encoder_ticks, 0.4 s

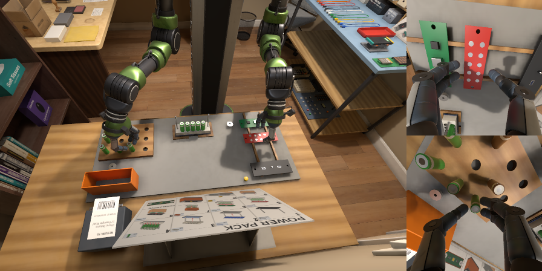R joints 22 5 98 -12 -64 -162, 518 -418 77, 0 0 -100, -78 62 0, 21, tips 0 -19 146, 12 18 147, -12 18 146. L joints -15 -1 103 -10 -63 -163, 507 123 63, -2 -1 -100, 100 0 -2, 52, tips 0 35 146, 12 -34 147, -12 -34 147. Torso joints 693. Base. Camera 900 -199 688, -54 9 -84, 12 99 3
2296,2100,3161,1912,1319,208,21,0,-19,146,12,18,147,-12,18,146,1877,2031,3215,1933,1326,188,52,0,35,146,12,-34,147,-12,-34,147,693,0,0,2048

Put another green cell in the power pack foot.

2296,2100,3161,1912,1319,208,0,0,-13,146,12,11,147,-12,12,146,1878,2031,3215,1933,1326,188,52,0,36,146,12,-35,147,-12,-35,147,693,0,0,2048
